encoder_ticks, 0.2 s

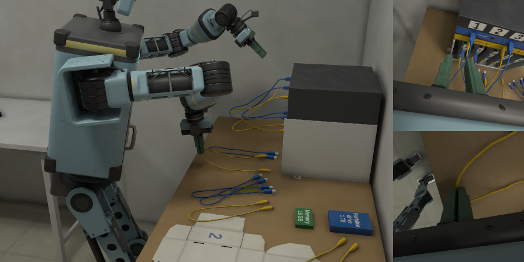R joints 106 -1 -117 107 78 -68 35, 325 41 907, 14 -4 -99, 96 -23 15, 3. L joints 89 50 -52 103 64 -80 28, 590 262 1211, 68 -20 -70, -29 -96 -1, 22. Torso joints 500. Base. Camera 222 -1498 1632, 5 92 -39, 100 -6 -2
3256,2033,718,3265,2941,1274,2444,3,3059,2612,1458,3218,2779,1141,2372,22,500,0,0,2048

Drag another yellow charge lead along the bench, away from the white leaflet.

3214,2019,699,3249,2920,1289,2454,0,3059,2612,1458,3218,2779,1141,2372,22,500,0,0,2048
